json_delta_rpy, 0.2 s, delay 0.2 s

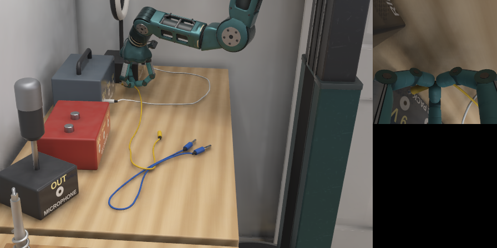R 435 -188 29, 7 0 -100, -45 89 -3, 5, tips 0 -10 137, 10 6 135, -9 5 138. Base. Camera 297 1337 649, -2 -90 -44, -100 1 3

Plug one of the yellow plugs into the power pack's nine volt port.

{"arm": {"position": {"x": 1.7, "y": 2.1, "z": 0.2}, "rotation": {"roll": 0.0, "pitch": 0.0, "yaw": 0.5}, "grip": 0.00, "thumb": {"thumb_x": 0.0, "thumb_y": 2.9, "thumb_z": -1.8}, "index": {"index_x": -3.2, "index_y": -2.5, "index_z": -2.3}, "middle": {"middle_x": 2.9, "middle_y": -2.0, "middle_z": -1.9}}}
